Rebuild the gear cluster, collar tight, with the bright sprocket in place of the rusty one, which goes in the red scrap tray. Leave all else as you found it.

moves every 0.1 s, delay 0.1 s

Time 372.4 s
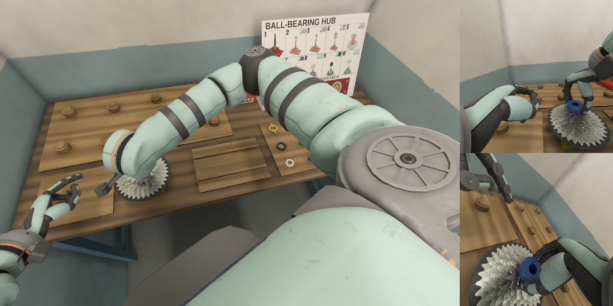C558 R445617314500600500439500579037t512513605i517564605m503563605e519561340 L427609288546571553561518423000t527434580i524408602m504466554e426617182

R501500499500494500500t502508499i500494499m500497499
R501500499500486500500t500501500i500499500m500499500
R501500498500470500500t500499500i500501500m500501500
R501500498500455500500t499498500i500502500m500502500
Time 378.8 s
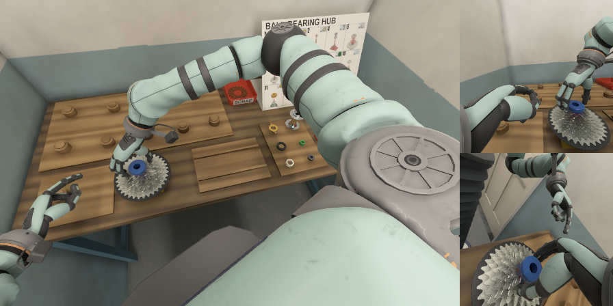C558 R445618314501600501426501433055t513506604i518573606m503574605e529552345 L427609288546571553561518423000t527434580i524408602m504466554e426617182

R501499498499448501500m500499500
R500499498500447500500
R500500498501447500500
R500500499501448500500
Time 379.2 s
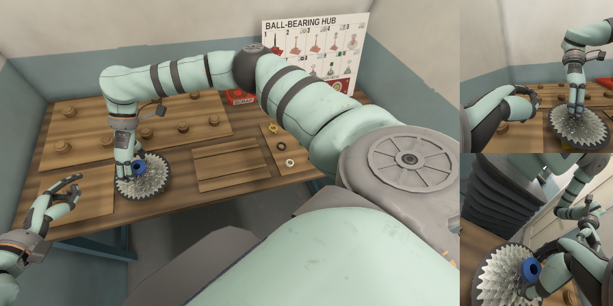C558 R445617314500600500496500400054t513506604i518573606m503573605e516559339 L427609288546571553561518423000t527434580i524408602m504466554e426617182

R501500499501448499500
R501500499501447499500
R501500499502447500500
R501500500502447500500e474489479
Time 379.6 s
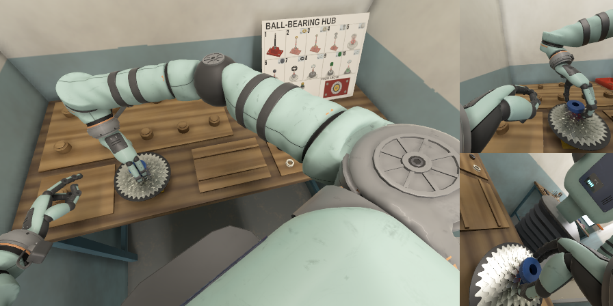C558 R445617313499600499576500435054t513506604i518573606m503573605e496559326 L427609288546571553561518423000t527434580i524408602m504466554e427617182

R501500500502459500500
R501499500502481500500
hold
R501500500
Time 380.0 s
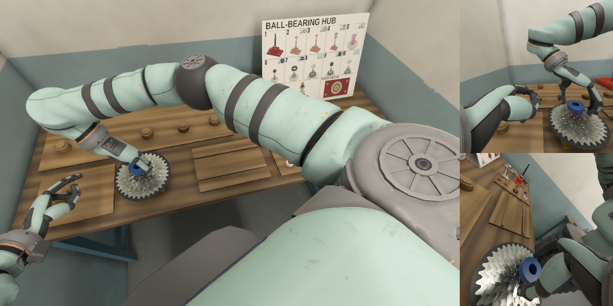C558 R445617314500600500594500466054t513506604i518573606m503573605e492556323 L427608288546571553561518423000t527434580i524408602m504466554e427617182

R501501500500500500500
hold
R501500499
R501500499501503500500t500506500i500496500m500494500
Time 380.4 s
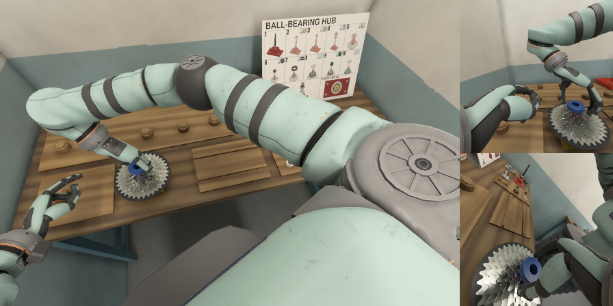C558 R445617314500600500594500467054t513506604i518573606m503573605e491556323 L427608288546571553561518423000t527434580i524408602m504466554e427617182

R501500499500509500500t500512500i500491500m500489500
R501500500500521500500t500512500i500490500m500488500
R501500500500538500500t500510500i500489500m500493500
R501500500500549500500t501498500i500497500m500499500
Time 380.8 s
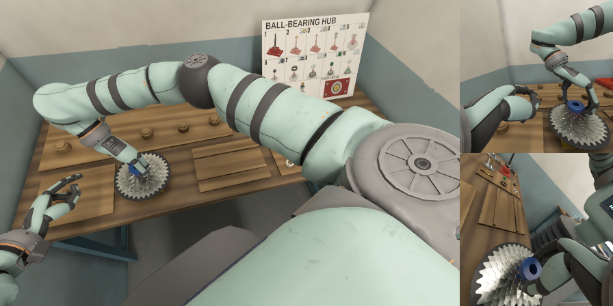C558 R445617314500600500578500437039t511513605i518565606m503565606e495557326 L427608288546571553561518423000t527434580i524408602m504466554e427617182

R502500500500552500500t502504499i500497499m500497499
R501500500500553501500t503510498i500494498m500496498e540511525
R501500500500554501500t502516497i499492498m500495498
R501500500500553501500t502514498
